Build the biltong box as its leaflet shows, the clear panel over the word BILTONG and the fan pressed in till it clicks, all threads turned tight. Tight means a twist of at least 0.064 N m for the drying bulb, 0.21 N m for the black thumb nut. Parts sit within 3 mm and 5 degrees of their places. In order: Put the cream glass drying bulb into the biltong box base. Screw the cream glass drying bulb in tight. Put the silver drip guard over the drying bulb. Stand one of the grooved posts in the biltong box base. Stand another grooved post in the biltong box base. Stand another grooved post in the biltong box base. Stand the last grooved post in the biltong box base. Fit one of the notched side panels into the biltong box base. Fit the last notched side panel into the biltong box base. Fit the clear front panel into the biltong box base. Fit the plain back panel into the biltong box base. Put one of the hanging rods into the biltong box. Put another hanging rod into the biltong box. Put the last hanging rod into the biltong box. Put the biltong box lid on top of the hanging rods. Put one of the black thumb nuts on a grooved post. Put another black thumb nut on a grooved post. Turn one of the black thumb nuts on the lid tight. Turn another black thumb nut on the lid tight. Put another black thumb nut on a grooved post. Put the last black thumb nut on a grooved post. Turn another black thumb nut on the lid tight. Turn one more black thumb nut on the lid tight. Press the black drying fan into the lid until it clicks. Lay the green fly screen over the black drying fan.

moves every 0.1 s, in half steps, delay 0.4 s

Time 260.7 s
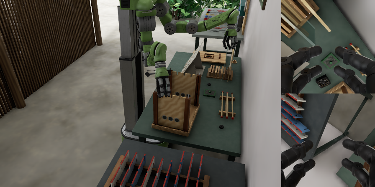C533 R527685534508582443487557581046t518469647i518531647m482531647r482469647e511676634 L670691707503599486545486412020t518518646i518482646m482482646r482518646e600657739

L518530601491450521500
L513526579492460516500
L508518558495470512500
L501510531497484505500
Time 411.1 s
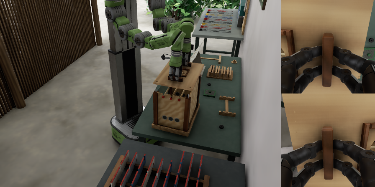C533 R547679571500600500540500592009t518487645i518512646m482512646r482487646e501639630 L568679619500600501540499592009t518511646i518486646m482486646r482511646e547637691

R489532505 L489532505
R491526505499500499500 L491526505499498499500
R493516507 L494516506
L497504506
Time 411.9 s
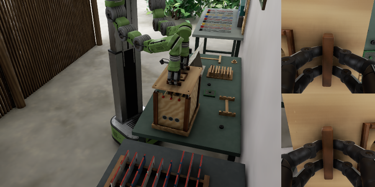C533 R545687571501600500539499592009t519487645i518512646m482512646r482487646e499645631 L566686620501600501539499592009t518511646i518487646m482486646r482511646e546642692

R500494506 L503496506
L501494507
hold
hold
hold
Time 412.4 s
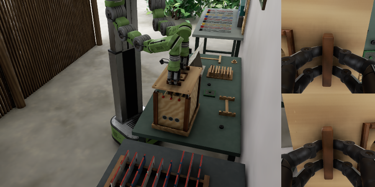C533 R545686571501600500539499592009t519487645i518512646m482512646r482487646e499645631 L566686620501600501539499592009t518511646i518487646m482486646r482511646e546643692

R498504504499500501500 L501506504499500501500
R500510506 L503514506
R500514506 L503516506
R498512504 L501512504
R498512504 L500512506
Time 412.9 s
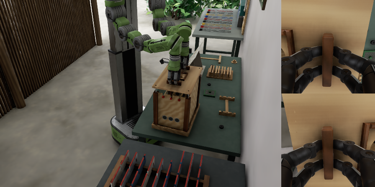C533 R545686571501600500539499592009t519487645i518512646m482512646r482487646e499645631 L566686620501600501539499592009t518511646i518486646m482486646r482511646e546643692

R498510504 L498512504
hold
hold
hold
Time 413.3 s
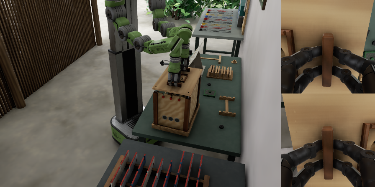C533 R546690571500600500539500592009t519488645i518513646m482512646r482487646e499646631 L566689620500600501539499592009t518511646i518486646m482486646r482511646e546645692

R497496506
hold
L500498506
R498504504 L501506504
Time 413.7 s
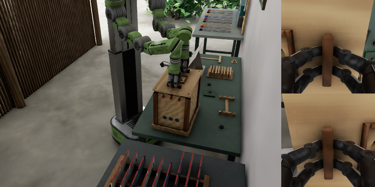C533 R546691571500600500539500592009t519487645i518512646m482512646r482487646e499647631 L566691620500600501539499592009t518511646i518486646m482486646r482511646e546646693

R498514504 L501514504
R498518504 L500518503
R498516504 L500518503
hold
R497500506 L500500506
hold
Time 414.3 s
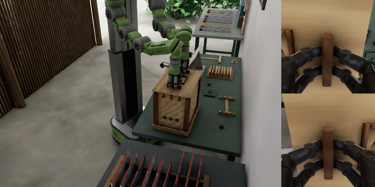C533 R545693571500600500539500592009t519488645i518513646m482512646r482487646e499648631 L566693620500600501539499592009t518511646i518486646m482486646r482511646e546648693

hold
R498500504t500522489i500466480m500465479r500534480 L501500504500500500500t500476488i500535479m500536479r500467480
Rt500508497i500487495m500487495r500513495 Lt500491497i500513495m500514495r500487495
Rt500499500i500500501m500500501r500500501 Lt500501500i500500501m500500501r500500501
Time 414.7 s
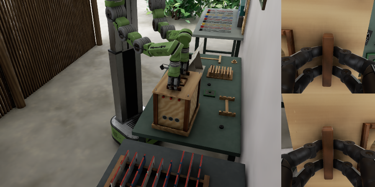C533 R545696571500600500539500592009t519488645i518512646m482512646r482487646e499649632 L566696620500600501539499592009t518511646i518486646m482486646r482511646e546649693

Rt500499500i500501500m500501500r500499500 Lt500501500i500499500m500499500r500501500
Rt500498500i500501500m500501500r500499500 Lt500502499i500499499m500499499r500501499
Ri500502499m500502499r500499499 Lt500502499i500499499m500499499r500502499
Rt500494499i500506499m500507499r500494499 Lt500506499i500495499m500496499r500506499
Rt500489500i500512499m500513499r500488499 L498498504t500511500i500488500m500489500r500513500
Rt500491501i500510500m500511500r500490500 Lt500510500m500488499
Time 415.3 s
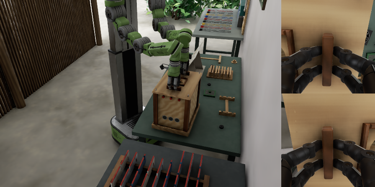C533 R545695571500600500539500592013t519485646i518514647m482514647r482485647e499649632 L566695620500600500540500592013t518513647i518484647m482484648r482513647e546649693

Rm500506500 Li500494501m500493500r500508501
Lm500498500
Li500501500
Lm500501500
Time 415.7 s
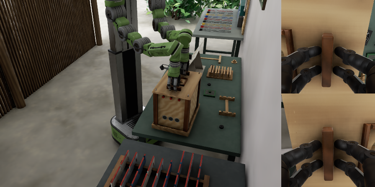C533 R545696571500600500539500592024t519480645i518520646m482520646r482480646e499650632 L566696620500600501539499592024t518519646i518480646m482480646r482518646e546649693

hold
Lm500501500
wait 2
L500474503
R498494504 L501448504
R498474504 L517424509497496500500
R498448504500502500500t500503500i500498500m500498500r500502500 L535422519497490500500
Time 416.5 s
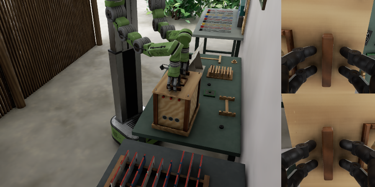C533 R545696571500600500539500592036t519474647i518526646m482526646r482474646e499650632 L566696620500600501539499592036t518526646i518474646m482474646r482526647e546649693

R503422511499510501500t500504499i500496499m500495499r500505499 L564444530496480498500
R507414524499522501500t500513496i500483495m500483495r500518495 L591478540494470497500
R516440548500550500500t500501500i500499500m500499500r500501500 L605500546493466496500
R522476570501578501500t500507498i500489497m500490497r500510497 L606506548493466496500e545516526
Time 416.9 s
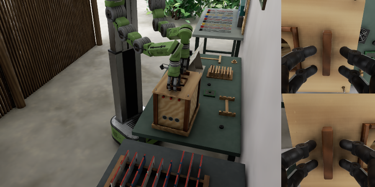C533 R545694571500600500539500592036t519474647i518526646m482526646r482474646e499649632 L567687620500600500539500592036t518526646i518474646m482474646r482526647e547645693

R522496584501592501500t500494502i500507503m500507503r500492503 L603504553493466496500
R519496587501596501500 L598502559492466494500
R512496588501594501500 L595504564492468494500
R508492584501590499500 L592502567492468494500
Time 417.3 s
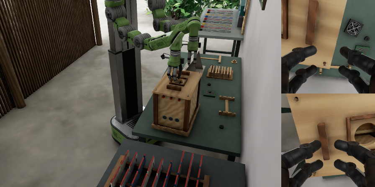C533 R547680575501600499555501584017t519483644i518516644m482516644r482485644e500643633 L584681627502600496521504598036t518526646i518474646m482474646r482526647e554643697

R504492568501572499500 L589502570492466494500
R503494550503552500500 L586500573492466494500
R502498526501528501500 L582502577493466493500
R500500508501512501500 L579500580493466493500
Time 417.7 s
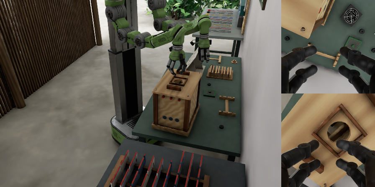C533 R551679592500600499595501532028t519478646i518522646m482522646r482478646e500645644 L605682638507599491498509600036t518526646i518474646m482474646r482526647e562648704

L574500584494466494500
L572498587494466494500
R497498503 L566498589493466493500
L562496593493466493500
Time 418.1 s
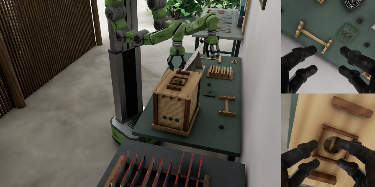C533 R552678602500600499600500494029t519478646i518523647m482523647r482477647e498644651 L624682652513598487474516595036t518526646i518474646m482474646r482526647e568652712

L557494597493466493500
L551496600493466493500
L549496600493468493500
L544496601495468491500
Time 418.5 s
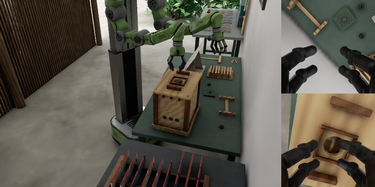C533 R552678602500600499600500493029t519478646i518523647m482523647r482477647e498643650 L639682669520597487453521586036t518526646i518474646m482474646r482526647e572657720

L539492604495466491500
R496498501 L533492607495464491500
L529490608493466490500
L524492609493466490500
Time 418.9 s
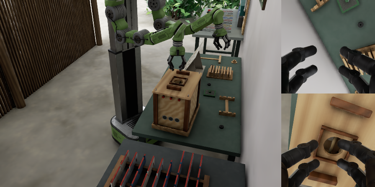C533 R552678602499600500600500493029t519478646i518523647m482523647r482477647e498643650 L651682690527595487435528571036t518526646i518474646m482474646r482526647e575661730

L519492609495466491500
L514490611495466491500
L507488612495466491500
L502488612493466490500
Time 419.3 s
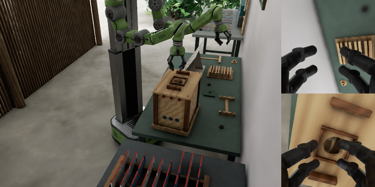C533 R552678602499600500600500493029t519478646i518523647m482523647r482477647e498643650 L660680712536593490422536552036t518526646i518474646m482474646r482526647e575664739

L499486612495466489500
L493486612496466490500
L488484611496464490500
L481486610496464490500
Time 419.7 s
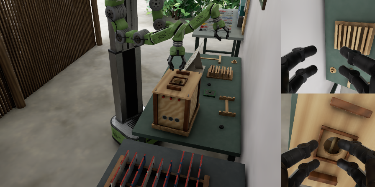C533 R552678602499600500600501493029t519478646i518523647m482523647r482477647e498643650 L664679735543590494415543530036t518526646i518474646m482474646r482526647e574667747

L478486607495466489500
L476484600496468490500
L480488580497474491500
L486490558499482493500
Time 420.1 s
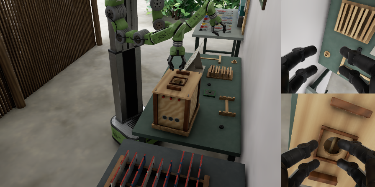C533 R552678602499600500600501493029t519478646i518523647m482523647r482477647e498643650 L663676758550586502414550506036t518526646i518474646m482474646r482526647e572670755

L491494531500490497500
hold
hold
hold
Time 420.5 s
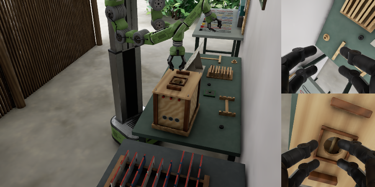C533 R552678602499600500600501493029t519478646i518523647m482523647r482477647e498643650 L660673778555583511418556486036t518526646i518474646m482474646r482526647e568673761

hold
hold
R494500500 L493498498
R494500497
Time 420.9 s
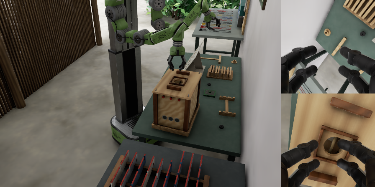C533 R552678602499600499600501493029t519478646i518523647m482523647r482477647e498643650 L659673782555582513420557482036t518526646i518474646m482474646r482526647e568673762

hold
hold
hold
hold
B501500503
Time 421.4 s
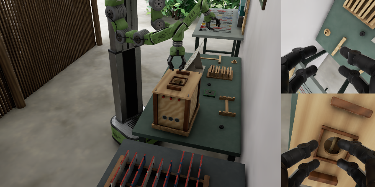C533 R552678602499600500600501493029t519478646i518523647m482523647r482477647e498643650 L658673782555582513420557482036t518526646i518474646m482474646r482526647e568673762

B503498510
B507495521
L497498497 B511493532
B514491542
B517489551
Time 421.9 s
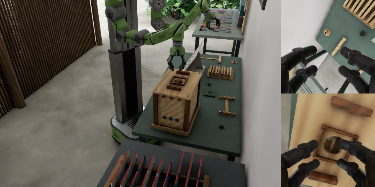C533 R552678602499600499600501493029t519478646i518523647m482523647r482477647e499643650 L658673782555582513420557482036t518526646i518474646m482474646r482526647e568673762

B520487559
B522486567
B524485573
B527484579
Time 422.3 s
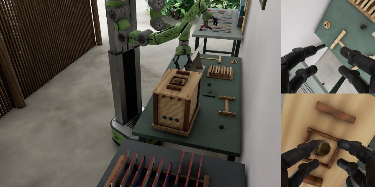C533 R562678604500600499600500500029t519478646i518523647m482523647r482477647e507643647 L655673791554582517421557477036t518526646i518474646m482474646r482526647e566673765

B528484582
B528483584
B529483585
B529483584
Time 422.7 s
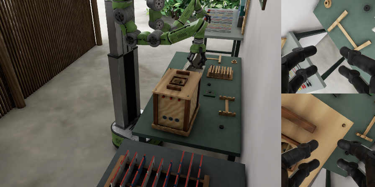C533 R589678612500600499598500520029t519478646i518523647m482523647r482477647e524643644 L643673813550582527427557462036t518526646i518474646m482474646r482526647e561673770

B528484582
B526484578
B524485574
B522486567
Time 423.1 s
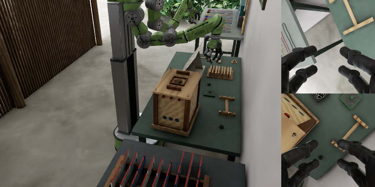C533 R615678626500600499592501540029t519478646i518523647m482523647r482477647e548643644 L626673834543582537437557447036t518526646i518474646m482474646r482526647e554673775

B520488560
B518489552
B514491543
B511493532
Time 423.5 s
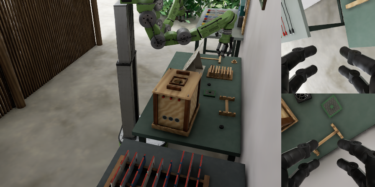C533 R642678650500600499579501562029t519478646i518523647m482523647r482477647e570643649 L600673854532582547452557433036t518526646i518474646m482474646r482526647e546673779

B507495521
B503497511
hold
hold
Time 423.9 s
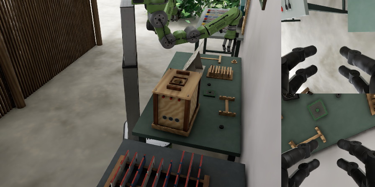C533 R655678668500600499568501573029t519478646i518523647m482523647r482477647e584643656 L582673863525582551463557426036t518526646i518474646m482474646r482526647e540673780

hold
hold
hold
R496510501500480500500
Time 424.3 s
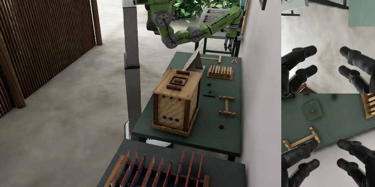C533 R658678672500600499565501576029t519478646i518523647m482523647r482477647e587643658 L576673865523582552466557425036t518526646i518474646m482474646r482526647e538673780

R491522505500456500500e489500502 Le502502500
R486536510500432500500e481494503 Le502504502
R485542516500418500500e479498503 Le502504502
R485548518500408500500
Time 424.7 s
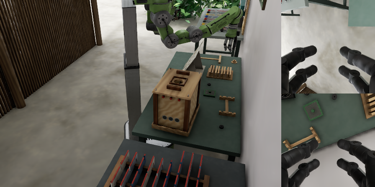C533 R658678672500600499565501576029t519478646i518523647m482523647r482477647e587643658 L576673865523582552466557425036t518526646i518474646m482474646r482526647e538673780

R485550518500406500500
R485550516502404500500
R485550516502406500500
R485550516500406500500
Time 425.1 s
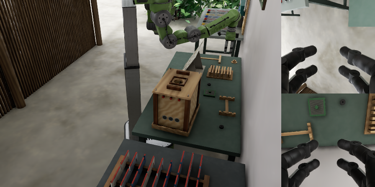C533 R656685675500600499527501596029t519477646i518523647m482523647r482477647e583643658 L576673865523582552466557425036t518526646i518474646m482474646r482526647e538673780

R485550516500406500500
R483550515500404500500
R485548516500404500500
R485550518500404500500
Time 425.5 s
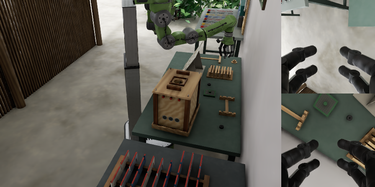C533 R653695679500600500461500592029t519477646i518523647m482523647r482477647e580647659 L577673865523582552466557425036t518526646i518474646m482474646r482526647e538673780

R485550518502404500500
R485550516502404500500
R485548516500406500500
R485548516500406498500
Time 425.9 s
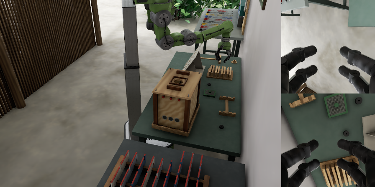C533 R651706682500600499412500547029t519477646i518523647m482523647r482477647e577650660 L576673865523582552466557425036t518526646i518474646m482474646r482526647e538673780

R485550516502404498500
R485550516502404500500
R483550515500406500500
R485548516500406498500
